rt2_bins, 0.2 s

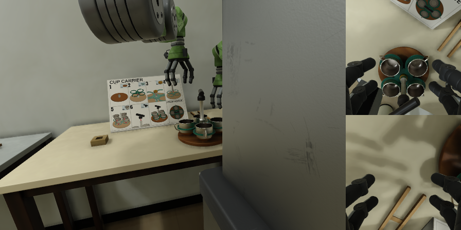R 571 -234 905, 0 0 -100, -50 86 0, 79, tips 19 -48 147, 18 47 147, -18 47 147, -18 -47 147. L 556 -17 1036, -1 0 -100, 48 -88 0, 80, tips 18 48 146, 18 -48 147, -18 -47 147, -18 48 147. Base. Camera -164 175 1080, 95 -19 -26, -22 -97 -8

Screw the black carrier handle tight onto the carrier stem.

0 128 128 128 128 128 128 94 128 128 128 128 128 128 128 128 128 128 128 128 129 129 128 128 128 130 94 128 128 128 128 128 128 128 128 128 128 128 128 128 128 128
